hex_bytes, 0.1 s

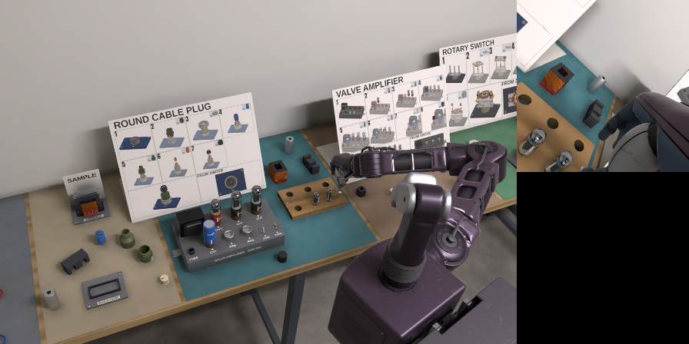R 265 1044 1076, -5 99 15, -37 -15 92, 21, tips 13 16 104, 12 63 105, 5 37 62, -8 34 56, -18 33 50. Base. Camera 1162, 3 69 72, 100 -4 0

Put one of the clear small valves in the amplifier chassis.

80C80D81781D80D802BC6800800800800800800800800800800800800800800800800800800
